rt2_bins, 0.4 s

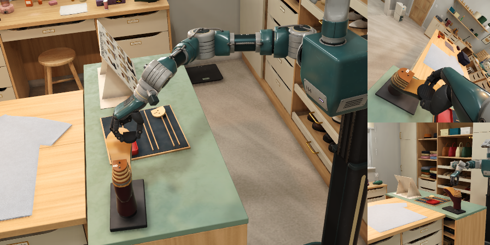R 708 -83 272, 2 2 -100, 98 -20 2, 35, tips 15 20 125, 25 70 125, 6 70 125, -10 42 56, -22 41 51. Base. Camera 879 1144 1129, -23 -80 -56, -95 31 -6

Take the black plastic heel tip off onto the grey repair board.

0 82 70 129 127 128 130 200 128 128 128 128 128 128 128 128 128 128 128 128 128 128 128 128 128 128
